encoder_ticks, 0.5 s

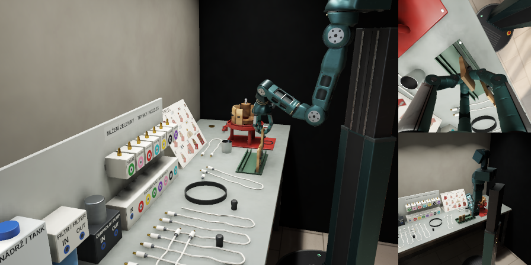R joints 45 3 116 -29 -94 -140, 278 -272 152, -4 4 -100, 8 100 4, 7, tips 0 -8 147, 16 9 151, -8 4 148. Torso joints 841. Base. Camera 926 1255 637, -20 -94 -29, -98 21 -1
2558,2087,3368,1713,980,459,7,0,-8,147,16,9,151,-8,4,148,841,0,0,2048

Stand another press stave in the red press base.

2729,2326,3191,1686,858,499,0,0,2,142,-7,-5,136,7,-4,137,841,0,0,2048
